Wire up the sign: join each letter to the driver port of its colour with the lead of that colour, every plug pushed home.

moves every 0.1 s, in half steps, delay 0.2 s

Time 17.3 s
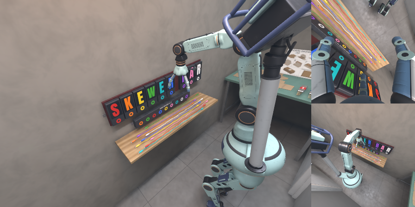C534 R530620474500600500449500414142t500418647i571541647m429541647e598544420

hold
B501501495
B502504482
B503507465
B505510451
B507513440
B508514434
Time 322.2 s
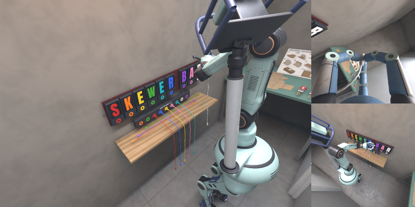C534 R588582508547484587567442453006t500487632i509505632m491506632e605541401

R477604527483496495500t499519484i481487482m523483473
R480600525485498495500t499516487i486490487m520485478
R477602527485498495500t499516487i486490488m519485479
R477600527484496497500t499516487i486490487m520485478
R477600527486498500500t499516487i486490488m519485479
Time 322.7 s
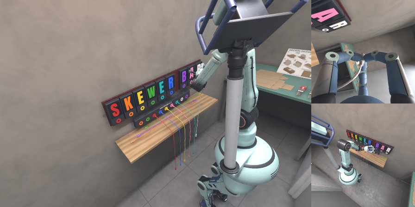C534 R581613516543497590564431467006t500487632i509505632m491505632e588545421

R480594525488498500500t499517486i484489486m521484477
R480590523490498500500t499517486i485489486m520484477
R485568518491498503500t499517486m521484477
R490544511t499516487i486490487m520485478
R497520504t499518485i483489484m522484475
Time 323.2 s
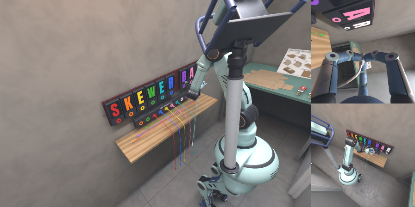C534 R576638522542506591563427475006t500487632i509505632m491505632e571556440

Rt499515488i487491489m518485480
Rt499515488
Rt499515488
Rt499515488
hold
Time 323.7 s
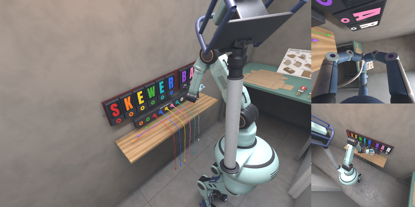C534 R574647524541509591564427478006t500487632i509505632m491505632e568559444

hold
R498506502498496498500
R493516503499490494500t499518485i484489485m521484475
R489530506500480490500t499518485i483489484m522484475
R487542508498470489500t499518485
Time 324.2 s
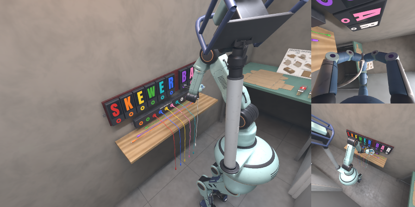C534 R574647524540509591564426479006t500487632i509505632m491505632e568560444

R484552510495466491500m522484474
R484556511495464493500t499519483i482488482m523483472
R482558511494464499500t499519483
R480558511493464503500t499521481i479486478m525482468
R480558511495464507500t499523478i476485474m527481463
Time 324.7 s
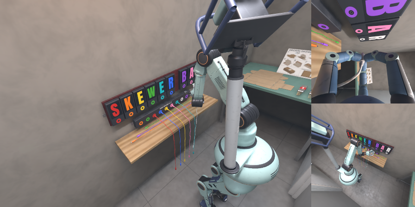C534 R570659527516508598561421497006t500487632i509505632m491505632e566567454

R482560513494466511500t499524477i475484473m528481462
R482558513491468515500t499524477
R482560513491466517500t499524477
R482558513493466519500
R484554513494470521500
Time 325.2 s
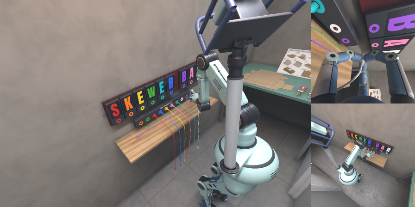C534 R563675530483514598564426522006t500487632i509505632m491505632e570579469

R484554513494470521500
R482554513496468522500
R481548515496470522500
R483546517497472520500
R478534523499480516500
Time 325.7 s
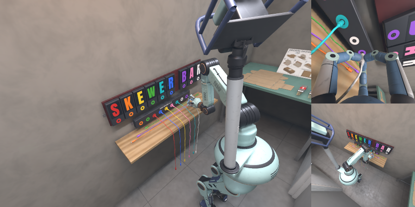C534 R557691533453513587567441545006t500487632i509505632m491505632e580596483

R475520528500486510500
R478508525t499522480i479486478m526482467
R485502520t499519483i482488483m523483473
R492500511t499518484i483489484m522484474
Rt499518484
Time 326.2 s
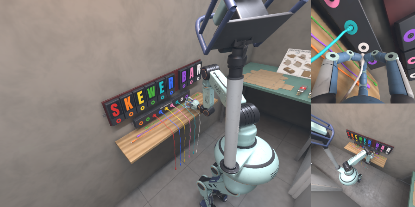C534 R552698539438507578566450556006t500487632i509505632m491505632e584607489

hold
hold
hold
hold
hold
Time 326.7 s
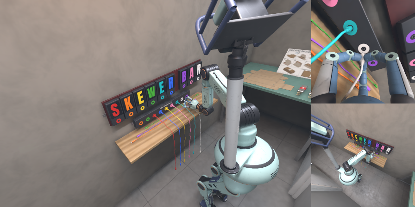C534 R550698540438507578566450556006t500487632i509505632m491505632e584607489

hold
hold
hold
hold
hold
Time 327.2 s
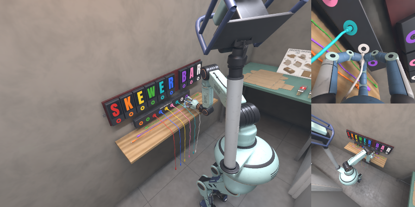C534 R550698540438507578566450556006t500487632i509505632m491505632e584607489

hold
hold
hold
hold
hold
